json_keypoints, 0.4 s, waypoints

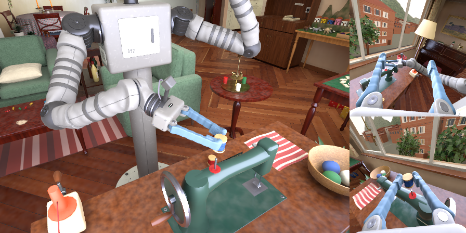R 714 -43 1059, 77 57 -29, 60 -80 0, 28. L 404 137 1365, 59 -80 -13, -79 -60 10, 124. Camera 1018 -325 1386, -74 40 -55, 48 88 -1
{"right": {"points": [622.0, -111.7, 1093.6, 700.0, -23.9, 1059.0, 728.7, -62.5, 1059.3]}, "left": {"points": [333.7, 233.2, 1380.0, 346.9, 94.1, 1372.4, 461.3, 180.2, 1357.4]}}

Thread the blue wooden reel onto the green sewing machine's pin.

{"right": {"points": [617.2, -121.5, 1076.7, 700.0, -34.3, 1057.8, 724.4, -67.0, 1057.6]}, "left": {"points": [333.7, 233.1, 1380.0, 346.9, 94.0, 1372.3, 461.2, 180.2, 1357.3]}}
